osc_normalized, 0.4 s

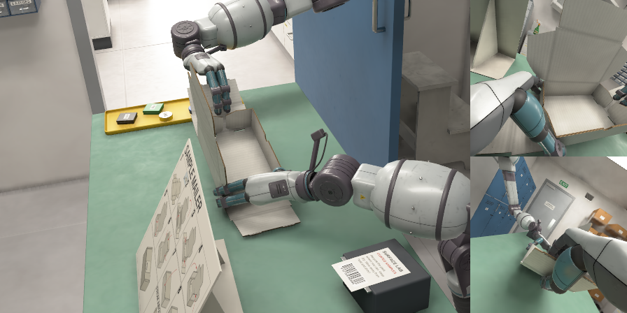R 638 -364 983, 2 55 -83, 3 83 55, 39, tips 22 27 153, 30 86 154, 6 87 154. L 653 -111 896, -2 -87 -50, -100 1 2, 119, tips 23 17 148, 29 -145 144, 6 -139 148. Base. Camera 1037 1036 1675, -25 -83 -50, -94 34 -9

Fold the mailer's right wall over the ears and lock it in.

[0.042, 0.282, 0.081, -0.133, 0.007, 0.004, 0.59, 0.001, 0.006, 0.001, 0.000, 0.000, 0.000, 0.000, 0.000, 0.000, -0.007, 0.000, -0.006, 0.000, -0.012, 0.001, -1.00, -0.008, 0.004, 0.004, -0.002, 0.007, 0.005, 0.003, 0.016, 0.009, 0.000, 0.000, 0.000]
